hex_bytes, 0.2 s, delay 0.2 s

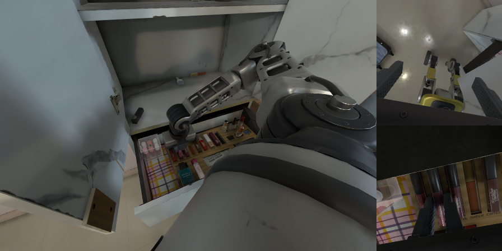R -40 461 325, -6 98 16, 92 0 39, 15. L -371 43 13, 1 100 1, 57 -2 82, 110. Base. Head -50 45. Camera 1314, 0 71 71, 100 0 0

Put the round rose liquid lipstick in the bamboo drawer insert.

7F87F9842800800800E03800800800800800800000800800800800800
